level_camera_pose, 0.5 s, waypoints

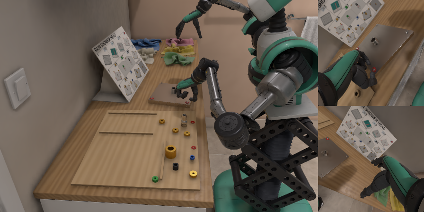R 148 386 1430, 0 100 0, -99 0 10, 96, tips 15 -12 123, 21 106 124, 4 106 125, -13 107 122, -28 104 102. L 111 593 1101, 1 100 1, 82 0 -57, 13, tips 18 -27 107, 17 -67 108, 6 -43 74, -10 -40 66, -21 -39 60. Base. Camera 625, -1 49 87, 100 3 0
R537596607500600500401500510096t500500500i500500500m500500500r500500500l500500500 L528648525501600501582500443013t500500500i500500500m500500500r500500500l500500500 B500500500

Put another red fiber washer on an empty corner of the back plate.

L528638509500600500549500413013l500499499
